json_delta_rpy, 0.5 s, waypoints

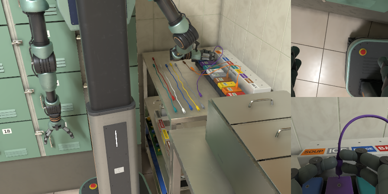R 224 -693 980, -13 -99 -9, -99 13 -1, 4, tips 0 -12 129, 12 8 130, -12 10 131. L 216 263 607, 15 3 -99, 0 -100 -3, 126, tips 0 75 145, 12 -74 147, -12 -74 147. Base. Camera -1256 180 1641, 84 -25 -49, -30 -95 -3

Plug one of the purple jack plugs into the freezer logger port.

{"right": {"position": {"x": 3.0, "y": 1.3, "z": -13.8}, "rotation": {"roll": 0.5, "pitch": 1.8, "yaw": 0.0}, "grip": 0.00, "thumb": {"thumb_x": 0.0, "thumb_y": 8.4, "thumb_z": -4.9}, "index": {"index_x": 0.0, "index_y": -6.0, "index_z": -3.3}, "middle": {"middle_x": 0.0, "middle_y": -7.4, "middle_z": -4.1}}, "left": {"position": {"x": 0.2, "y": -0.1, "z": -0.1}}, "base": {"forward": 0.1, "left": 0.0, "turn_left": 0.0}}
